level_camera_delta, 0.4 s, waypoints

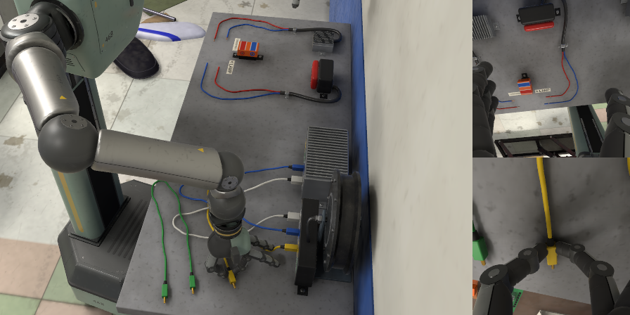R -6 1032 608, 3 99 -10, 95 0 31, 5, tips 0 -12 143, 23 107 125, 0 11 146, -23 103 128. L 188 707 1290, 0 100 0, -35 0 -94, 126, tips 0 76 145, 23 -74 147, 0 -74 147, -23 -74 147. Base. Camera 1899, 1 73 68, 100 -1 0

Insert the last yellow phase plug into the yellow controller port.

R508470527499500502495t500537473i500497503m500447449r500500500 L500500499 B500500500
